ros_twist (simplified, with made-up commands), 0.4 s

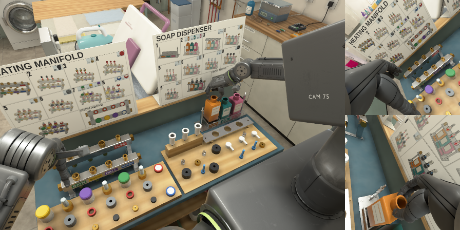R 615 -269 165, 2 -1 -100, 79 61 1, 23, tips 12 20 104, 20 56 105, 5 56 106, -8 35 47, -18 35 43. L 401 347 332, 0 0 -100, -100 0 0, 81, tips 13 10 103, 18 -89 104, 3 -90 105, -11 -90 102, -24 -88 86. Base. Camera 17 250 794, 64 -33 -69, -45 -89 1

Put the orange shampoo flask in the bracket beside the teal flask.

right_twist: {linear: {x: 0.000, y: 0.000, z: -0.059}, angular: {x: 0.00, y: 0.00, z: 0.00}}
right_gripper: {position: 0.009}
right_thumb: {thumb_x: 0.003, thumb_y: 0.000, thumb_z: 0.000}
right_index: {index_x: 0.000, index_y: 0.000, index_z: 0.000}
right_middle: {middle_x: 0.000, middle_y: 0.000, middle_z: 0.000}
right_ring: {ring_x: -0.002, ring_y: 0.004, ring_z: -0.004}
right_little: {little_x: 0.000, little_y: 0.000, little_z: 0.000}
left_twist: {linear: {x: 0.000, y: 0.000, z: 0.000}, angular: {x: 0.00, y: 0.00, z: 0.00}}
left_gripper: {position: 0.081}
left_thumb: {thumb_x: 0.000, thumb_y: 0.000, thumb_z: 0.000}
left_index: {index_x: 0.000, index_y: 0.000, index_z: 0.000}
left_middle: {middle_x: 0.000, middle_y: 0.000, middle_z: 0.000}
left_ring: {ring_x: 0.000, ring_y: 0.000, ring_z: 0.000}
left_little: {little_x: 0.000, little_y: 0.000, little_z: 0.000}
cmd_vel: {linear: {x: 0.000, y: 0.000}, angular: {z: 0.000}}
